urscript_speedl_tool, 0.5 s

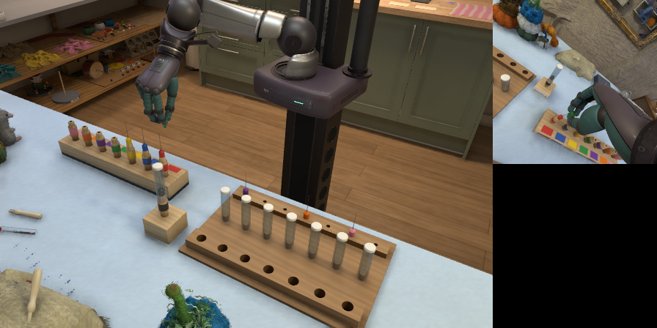R -184 460 820, -1 100 -3, -51 -3 -86, 5, tips 15 36 124, 23 56 125, 6 55 125, -10 43 56, -22 42 51. Base. Camera 666, 1 58 81, 100 -1 0

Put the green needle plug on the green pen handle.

speedl(in_tool([-0.228, 0.022, 0.016, -0.02, 0.00, 0.01]), a=5)
rq_move(255)
set_thumb([0.000, 0.000, 0.000])
set_index([0.000, 0.000, 0.000])
set_middle([0.000, 0.000, 0.000])
set_ring([0.000, 0.000, 0.000])
set_little([0.000, 0.000, 0.000])
set_base([0.000, 0.000, 0.000])
